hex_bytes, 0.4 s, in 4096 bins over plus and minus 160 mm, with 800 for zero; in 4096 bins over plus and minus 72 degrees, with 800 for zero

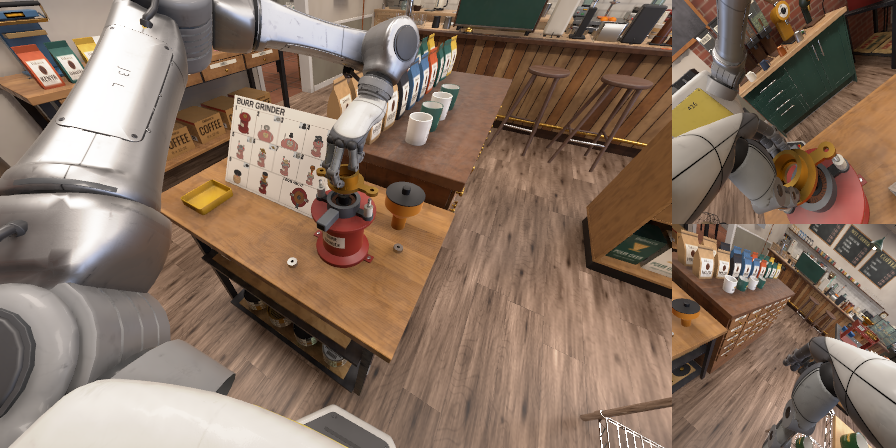R 499 103 75, 0 100 0, 42 0 91, 104, tips 9 -10 133, 25 112 135, 7 113 135, -11 113 131. L 19 293 441, 0 100 0, 59 0 80, 48, tips 13 -18 134, 26 -81 135, 6 -81 135, -11 -45 62. Base. Head 25 45. Camera 547, 0 71 70, 100 0 0

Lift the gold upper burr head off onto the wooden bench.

7FB7FE80180080080000080080080080080080080080080080080080048F5DD7AB7FE7FBB10AE28008008008008008008008008008007ED7F5800800800800800
